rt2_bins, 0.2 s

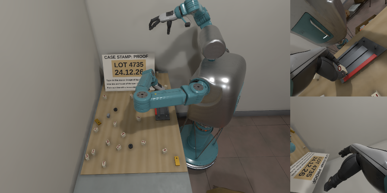R 444 66 523, 44 -12 -89, 76 58 30, 96, tips 15 -12 123, 21 106 124, 4 106 125. L 357 189 78, 13 10 -99, 80 58 16, 10, tips 15 -30 125, 16 -65 126, 7 -44 66. Base. Camera -33 900 925, 41 -57 -72, -82 -57 -1

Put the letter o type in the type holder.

0 128 128 128 128 128 128 0 128 128 128 128 128 128 128 128 128 128 127 118 128 128 128 255 128 128 128 128 128 128 128 128 128 128 128 128
